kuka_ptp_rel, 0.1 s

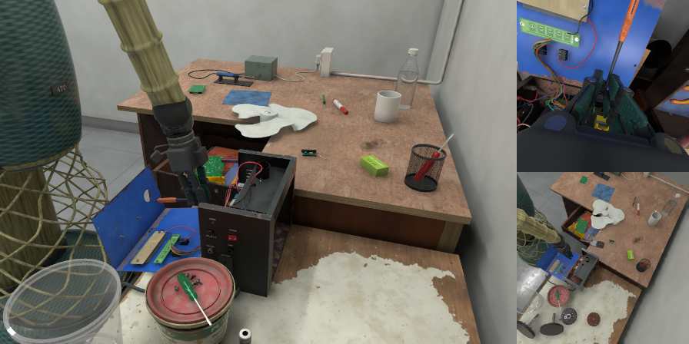R joints 135 2 20 125 89 18 -79, 616 -78 95, 21 -1 -98, 1 100 -1, 13. Torso joints 514. Camera 972 -818 639, -23 83 -50, 96 27 2

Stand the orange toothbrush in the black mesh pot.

PTP_REL {A1 2.09, A2 1.05, A3 1.25, A4 0.90, A5 1.99, A6 1.26, A7 -1.62}
GRIP(0.0)
